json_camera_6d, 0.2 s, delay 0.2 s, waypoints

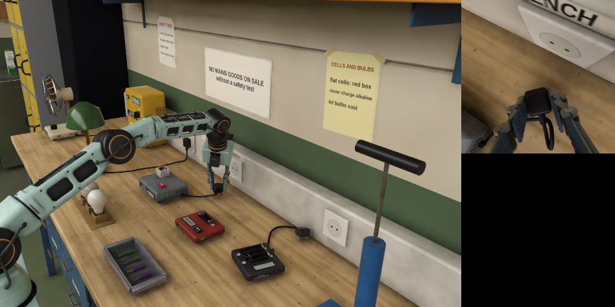R -43 112 1460, 0 76 64, 98 14 -17, 35. Camera 697, 0 -93 -37
{"arm": {"position": [-0.043, 0.112, 1.460], "rotation": [0.217, -0.629, 0.746, 0.976, 0.141, -0.165], "gripper": 0.035}}

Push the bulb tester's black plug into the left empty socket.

{"arm": {"position": [-0.052, 0.088, 1.446], "rotation": [0.302, -0.753, 0.585, 0.935, 0.114, -0.335], "gripper": 0.026}}
